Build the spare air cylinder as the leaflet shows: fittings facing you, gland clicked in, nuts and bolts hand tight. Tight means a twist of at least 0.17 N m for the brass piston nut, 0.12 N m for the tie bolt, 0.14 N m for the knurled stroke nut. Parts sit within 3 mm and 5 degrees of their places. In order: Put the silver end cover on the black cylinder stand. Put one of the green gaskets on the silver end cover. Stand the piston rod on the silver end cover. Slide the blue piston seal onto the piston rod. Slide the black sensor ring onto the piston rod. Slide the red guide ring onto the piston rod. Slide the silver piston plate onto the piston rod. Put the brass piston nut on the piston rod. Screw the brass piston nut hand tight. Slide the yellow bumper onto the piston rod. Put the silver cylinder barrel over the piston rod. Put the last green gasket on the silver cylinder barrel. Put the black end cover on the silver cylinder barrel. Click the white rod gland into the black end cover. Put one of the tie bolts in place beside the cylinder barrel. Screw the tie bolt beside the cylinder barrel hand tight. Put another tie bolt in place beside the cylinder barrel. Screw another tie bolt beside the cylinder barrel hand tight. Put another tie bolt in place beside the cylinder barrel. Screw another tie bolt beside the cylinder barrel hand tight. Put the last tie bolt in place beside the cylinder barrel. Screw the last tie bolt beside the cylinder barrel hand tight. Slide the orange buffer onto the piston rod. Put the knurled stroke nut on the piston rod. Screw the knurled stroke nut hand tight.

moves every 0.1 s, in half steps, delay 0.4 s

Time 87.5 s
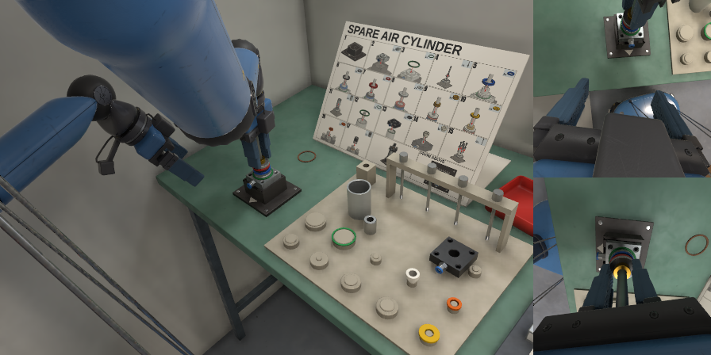C538 R475637436500600500534500594030e475558359 L442624420545587522545500411094e375573337

R500500498500390500500
R500500500500390500500
R500498500500388500500
R500498500500388500500
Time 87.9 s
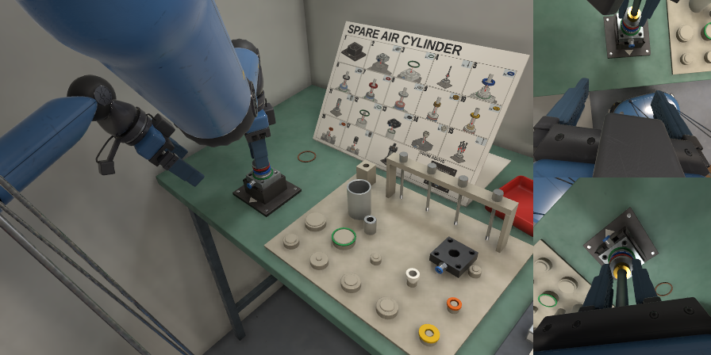C538 R475637436500600500452500588030e475559358 L442624420545587522545500411094e375573337

R500500500500390500500
R500500500500390500500
R500498500500388500500
R500498500500388500500
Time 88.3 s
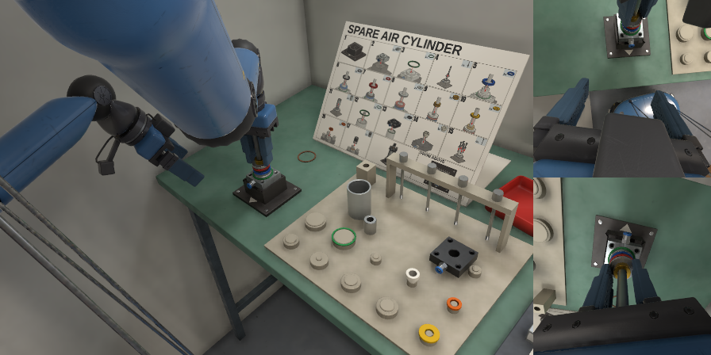C538 R475636436500600500403500523030e476559358 L442624420545587522545500411094e375572337

R500498500500390500500
R500498500500390500500
R500498500500390498500
R500500500500388498500
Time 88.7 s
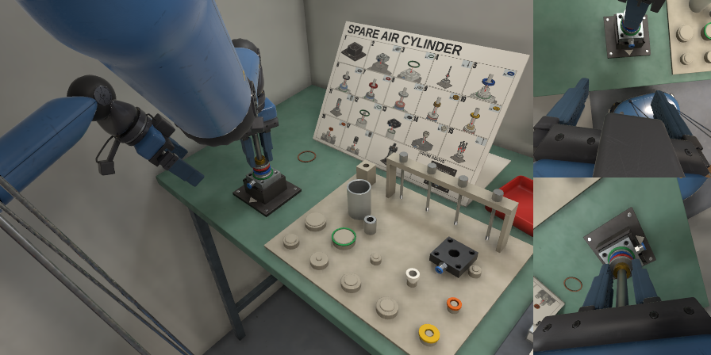C538 R475636436499600500418500442030e476558359 L442624420545587522545500411094e375572337

R500500500500388500500
R500498500500388502500
R500498500500388500500
R500498500500396500470
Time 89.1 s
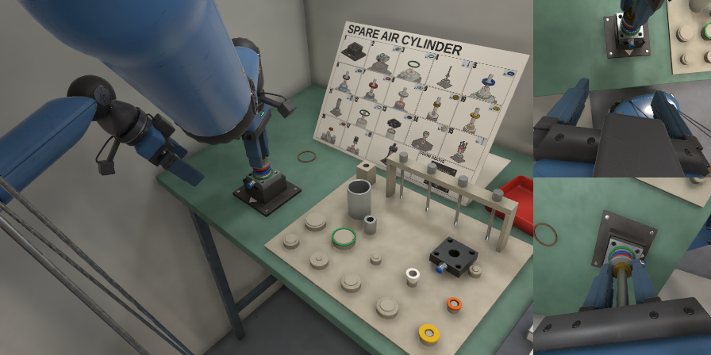C538 R475636436500600499488499401030e475558359 L442624420545587522545500411094e375572337

R500500498500436500500
R500500500
hold
hold
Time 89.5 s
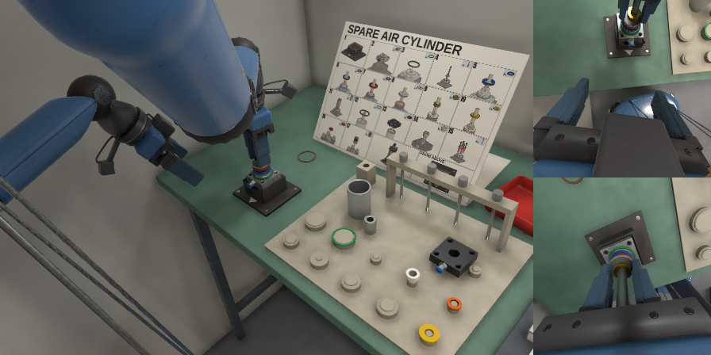C538 R475636436501600499566499425030e475558359 L442624420545587522545500411094e375573337

hold
R500500500500508500500
R500502500500546500500
R500504500500590500500 L502500502500500500464
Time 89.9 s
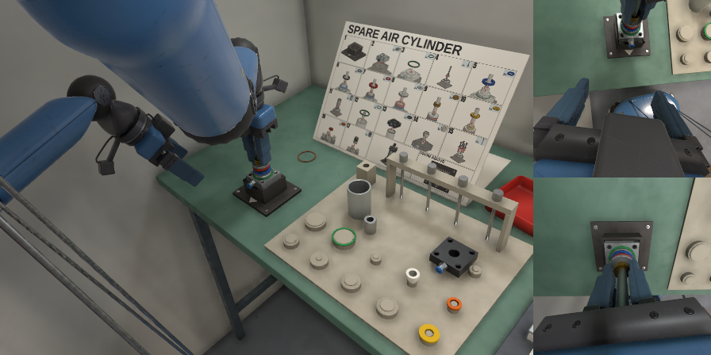C538 R475636436501600499579499438022e475558359 L442624420545587522545500411094e375572337

R500506500500610500500 L511508505503500494500
R500506500500612500500 L519516510507500485500
R500506500500614500500 L523520514508500483500
R500506498500614500500 L524520516510500483500
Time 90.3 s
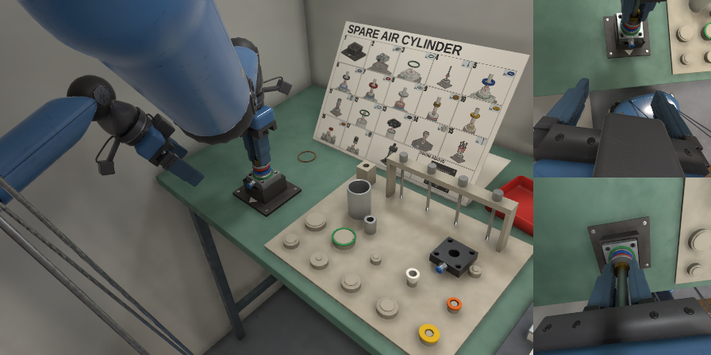C538 R475636436500600499553499415022e475558359 L442624420545587523545500411094e375573338

R500506498500614500500 L526520516510502481500
R500506498500614500500 L525520514508502481500
R500506498500614500500 L525518514508500481500
R500506498500612500500 L523518514510500481500
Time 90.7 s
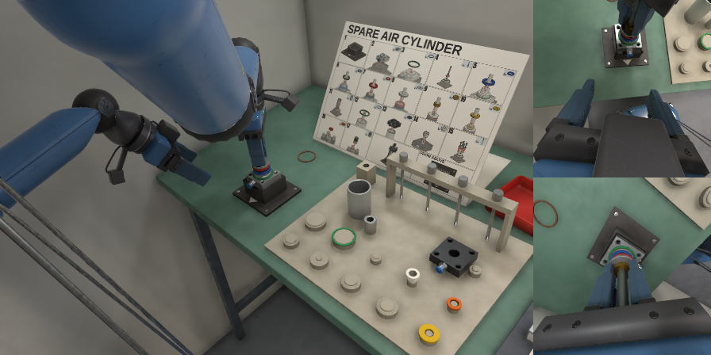C538 R475636436500600499471499404022e476558359 L447628422555579527545500411064e376572337

R500506498500614500500 L523520514510500483500
R500506498500614500500 L525520514510500483500
R500506498500614500500 L525518514508502481500
R500506498500614500500 L523518514508502481500
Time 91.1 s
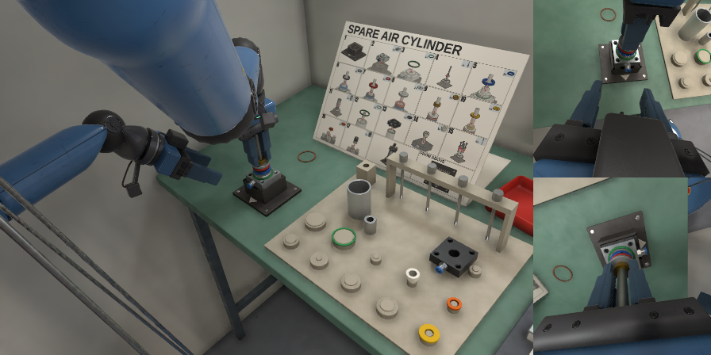C538 R475636436499600500409499459022e476558359 L452632425566568532544500410058e377573338

R500506498498614500500 L521516512508500483500
R500506498498606500500 L519514510509500485500
R500506498500566500500 L511510507
R500506498500524500500
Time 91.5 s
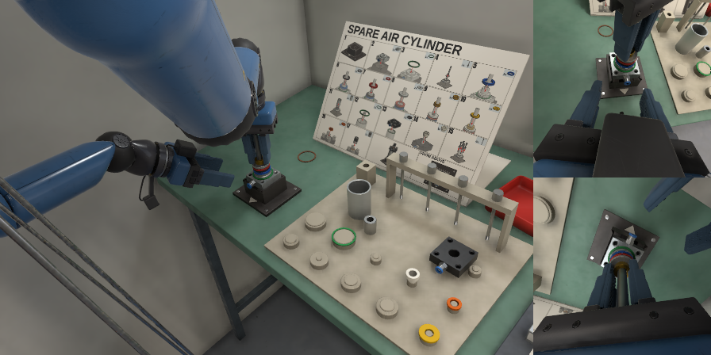C538 R475636436500600501409499542022e476558358 L458637428574556536543500410058e379575342

hold
hold
R498492498 L515502509
R498480498 L532504515
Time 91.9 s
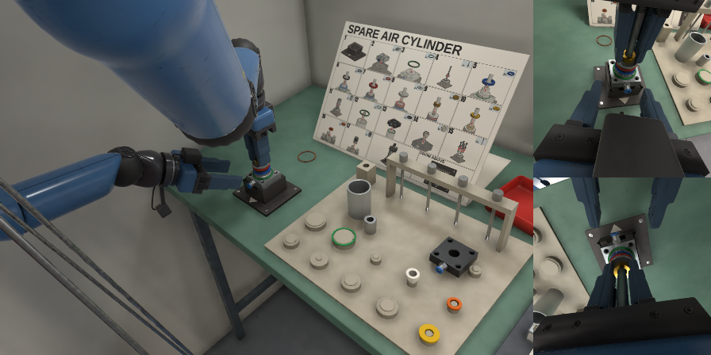C538 R475636436500600501441499581022e476558358 L461639430578550538543500410058e380576344

R500472500 L540506518
R500472500 L538508518
R500480500 L536504517
L532502515
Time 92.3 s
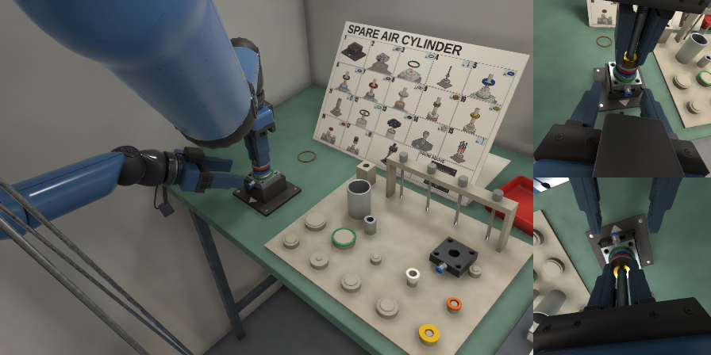C538 R475635436500600501441500581022e475559357 L464639431578550538543500410058e380577347

L527502513
L523502510500500500460
L513500505500500500460
L504500502500500500460
